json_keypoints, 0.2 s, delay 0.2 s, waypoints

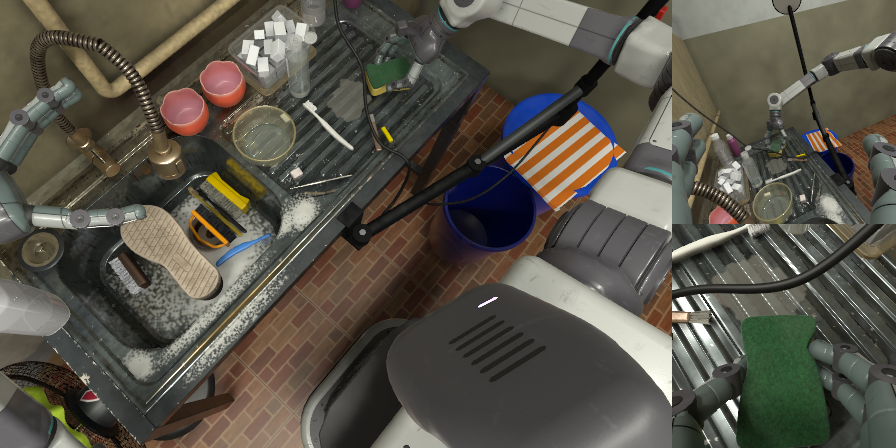R 570 -501 751, 35 43 -83, 83 -56 7, 44, tips 0 -32 146, 12 28 147, -12 29 147. L 598 42 1110, -29 -96 -7, -91 29 -31, 126, tips 0 75 145, 12 -74 147, -12 -74 147. Camera 265 43 1550, 19 -25 -95, -75 -67 3
{"right": {"points": [527.5, -552.9, 850.3, 543.4, -483.7, 748.4, 596.5, -519.2, 752.7], "thumb": [0.0, -32.3, 145.9], "index": [11.5, 28.4, 146.9], "middle": [-11.5, 29.2, 147.2]}, "left": {"points": [632.4, 156.4, 1118.3, 531.9, 63.2, 1087.5, 664.2, 20.2, 1132.1], "thumb": [0.0, 75.2, 145.4], "index": [11.5, -74.1, 146.5], "middle": [-11.5, -74.1, 146.5]}}

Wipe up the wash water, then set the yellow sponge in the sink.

{"right": {"points": [515.1, -559.4, 865.5, 539.9, -494.1, 764.9, 579.2, -522.1, 768.1], "thumb": [0.0, -27.1, 145.0], "index": [11.5, 24.3, 146.2], "middle": [-11.5, 24.7, 146.4]}, "left": {"points": [632.2, 155.9, 1118.3, 531.7, 62.7, 1087.4, 664.0, 19.7, 1132.2]}}
